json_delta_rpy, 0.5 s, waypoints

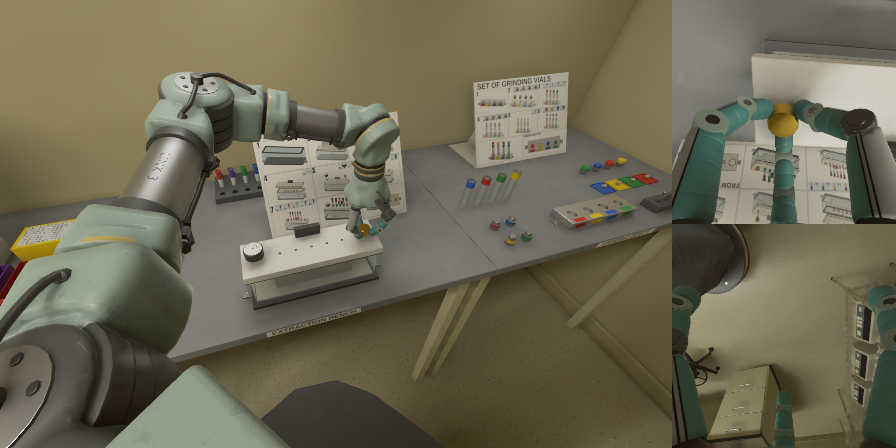R 333 -430 442, 0 0 -100, 14 -99 0, 142, tips 0 -84 145, 73 42 145, -72 42 146. L 537 284 138, -1 1 -100, -100 7 1, 22, tips 0 18 146, 17 -10 146, -17 -10 146. Base. Head 35 42. Camera 94 48 612, 60 43 -68, 58 -82 0

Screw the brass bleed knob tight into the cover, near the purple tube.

{"right": {"position": {"x": 0.2, "y": -0.2, "z": -0.2}, "thumb": {"thumb_x": 0.0, "thumb_y": -0.1, "thumb_z": -0.1}, "index": {"index_x": 0.1, "index_y": 0.0, "index_z": -0.1}, "middle": {"middle_x": 0.0, "middle_y": -0.8, "middle_z": 0.0}}, "left": {"position": {"x": 0.3, "y": 0.0, "z": 1.2}, "rotation": {"roll": -0.1, "pitch": -0.1, "yaw": 30.2}, "grip": 0.25, "thumb": {"thumb_x": 0.0, "thumb_y": 8.5, "thumb_z": 0.3}, "index": {"index_x": 5.1, "index_y": -3.1, "index_z": 0.2}, "middle": {"middle_x": -5.1, "middle_y": -2.6, "middle_z": 0.2}}, "base": {"forward": -0.1, "left": -0.2, "turn_left": 0.0}, "head": {"pan": 0.1, "tilt": 0.0}}
